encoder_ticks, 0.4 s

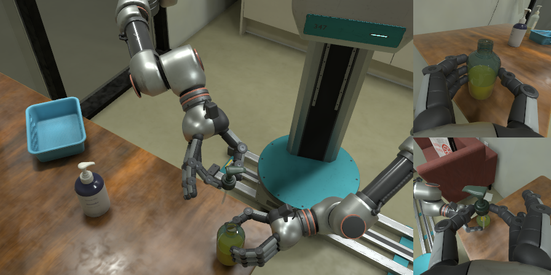R joints 90 54 -93 88 -74 31 -109, 715 -207 267, 61 57 -55, 68 -73 0, 23, tips 0 -21 145, 23 78 145, 0 19 146, -23 78 145. L joints 79 -5 -127 38 -121 -31 -45, 728 -176 68, 43 -89 -17, -90 -44 0, 54, tips 0 38 144, 23 -34 146, 0 -34 146, -23 -33 147. Torso joints 603. Base. Camera 1183 -106 871, -67 -20 -72, -29 96 0
3069,2667,989,3044,1200,2406,812,23,0,-21,145,23,78,145,0,19,146,-23,78,145,2944,1996,604,2475,676,1700,1535,54,0,38,144,23,-34,146,0,-34,146,-23,-33,147,603,0,0,2048

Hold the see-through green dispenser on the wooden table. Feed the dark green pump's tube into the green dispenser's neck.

2944,2654,1071,3028,1303,2317,635,7,0,-9,141,23,79,144,0,2,139,-23,79,145,2944,1997,605,2475,676,1700,1534,39,0,10,137,23,-17,143,0,-17,143,-23,-18,143,603,0,0,2048
